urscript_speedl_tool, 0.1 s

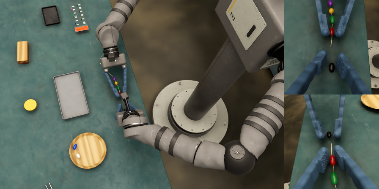R 30 1179 502, 26 49 -83, -95 0 -30, 10. L 50 1179 440, -12 80 58, 98 0 20, 20. Camera 1203, 9 92 39, 99 -10 0

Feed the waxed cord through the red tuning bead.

speedl(in_tool([0.000, 0.000, 0.000, 0.00, 0.00, 0.00]), a=5) # right
rq_move(240) # right
speedl(in_tool([0.042, -0.006, 0.048, 0.16, 0.33, -0.07]), a=5) # left
rq_move(215) # left
